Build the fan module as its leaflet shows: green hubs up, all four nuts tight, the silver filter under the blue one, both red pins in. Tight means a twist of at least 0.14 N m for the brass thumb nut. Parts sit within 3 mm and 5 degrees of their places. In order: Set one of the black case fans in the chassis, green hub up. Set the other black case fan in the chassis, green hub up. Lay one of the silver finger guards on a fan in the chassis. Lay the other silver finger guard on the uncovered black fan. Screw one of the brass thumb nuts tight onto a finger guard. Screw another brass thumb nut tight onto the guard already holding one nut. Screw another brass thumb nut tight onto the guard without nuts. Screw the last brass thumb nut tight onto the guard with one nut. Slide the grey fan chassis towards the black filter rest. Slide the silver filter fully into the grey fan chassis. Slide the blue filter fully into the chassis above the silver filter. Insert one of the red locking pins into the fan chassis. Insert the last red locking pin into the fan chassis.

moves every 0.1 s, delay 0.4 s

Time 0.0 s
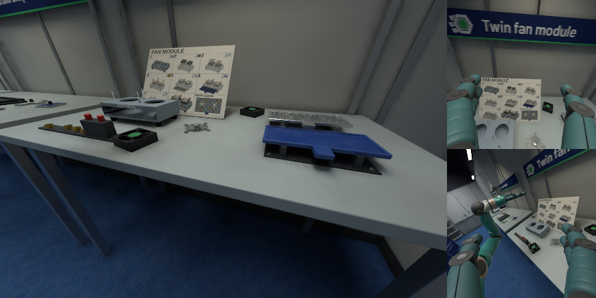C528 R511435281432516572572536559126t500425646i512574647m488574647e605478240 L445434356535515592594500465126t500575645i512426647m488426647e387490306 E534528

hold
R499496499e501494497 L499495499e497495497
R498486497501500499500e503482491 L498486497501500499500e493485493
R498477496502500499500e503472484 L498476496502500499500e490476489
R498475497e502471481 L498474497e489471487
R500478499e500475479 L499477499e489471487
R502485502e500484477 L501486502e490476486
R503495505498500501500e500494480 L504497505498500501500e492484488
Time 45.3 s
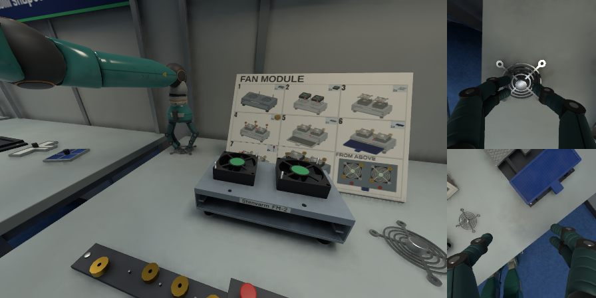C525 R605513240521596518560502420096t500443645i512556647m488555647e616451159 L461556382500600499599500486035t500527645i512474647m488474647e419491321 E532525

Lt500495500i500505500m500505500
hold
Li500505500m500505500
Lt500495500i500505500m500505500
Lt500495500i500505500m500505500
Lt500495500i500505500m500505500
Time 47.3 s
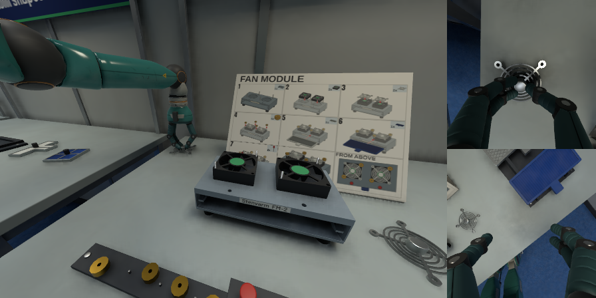C525 R605513240521596518560502420096t500443645i512556647m488555647e616451159 L461553382500600500599500486011t500515645i512486646m488487646e418490321 E532525

L511451468509462491500
L512454467509459489500
L513456466507457487500
L514459465504457485500
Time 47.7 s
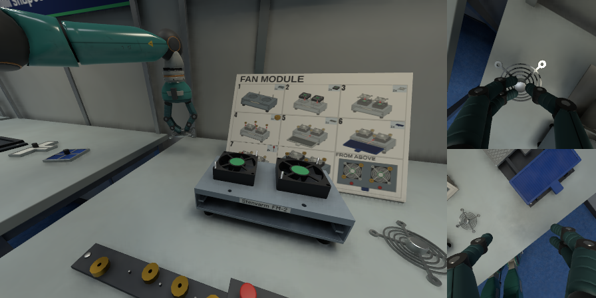C525 R605513240521596518560502420096t500443645i512556647m488555647e616451159 L464534374503600509599496514011t500515645i512486647m488487646e409485319 E532525

L514461464501456485500
L515462464498455485500
L516463463495455486500e514485509
L517464462491455488500e514466509
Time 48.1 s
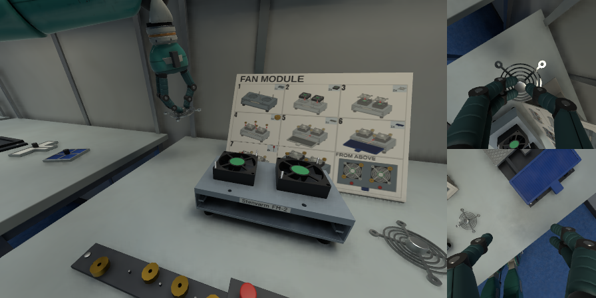C525 R605513240521596518560502420096t500443645i512556647m488555647e616451159 L470512357510596527564473572011t500515645i512486647m488487646e398478315 E532525

L517465460488456490500e516454507
L517466458486457492500e520455506
L518469457485458495500e523456505
L520470455484460498500e525456503
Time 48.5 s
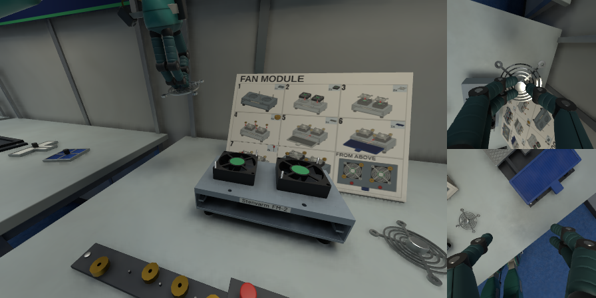C525 R605513240521596518560502420096t500443645i512556647m488555647e616451159 L476498343510595529508470595011t500515645i512486647m488487646e401474317 E532525

L521470452486464499500e525456499
L521474449489469500500e522454494
L519482454492479501500e520459492
L515489463495490500500e515468491
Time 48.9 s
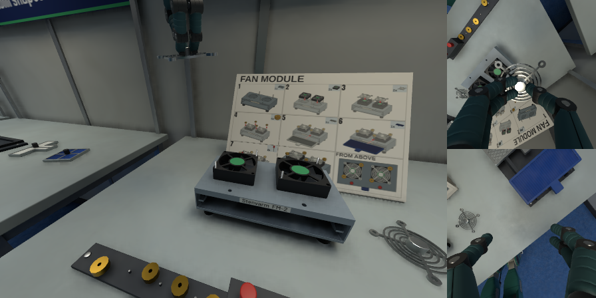C525 R605513240521596518560502420096t500443645i512556647m488555647e616451159 L484482322503599512441492580011t500515645i512486647m488487646e412450320 E532525

L510495476497497500500e509482495
L504499490e504493498
hold
L500498500
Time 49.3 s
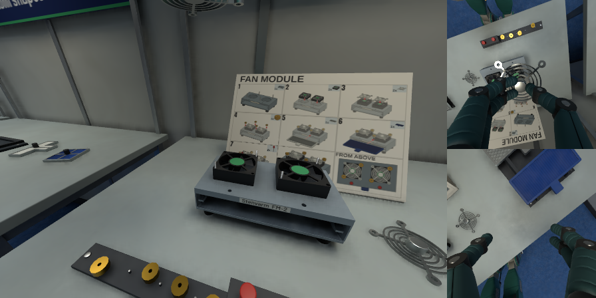C525 R605513240521596518560502420096t500443645i512556647m488555647e616451159 L491474304500600502419499558011t500515645i512486647m488487646e420436318 E532525

hold
B500499501
B499495503
B498491506
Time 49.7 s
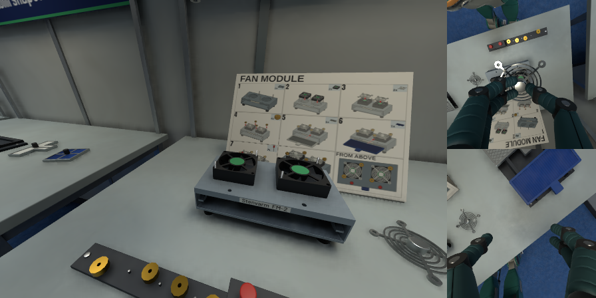C525 R605513240521596518560502420096t500443645i512556647m488555647e616451159 L493473299500600500418500557011t500515645i512486647m488487646e422430316 E532525

B497486509
B496481512
Lt500489496i500511496 B495477514
B495473517
B494470519
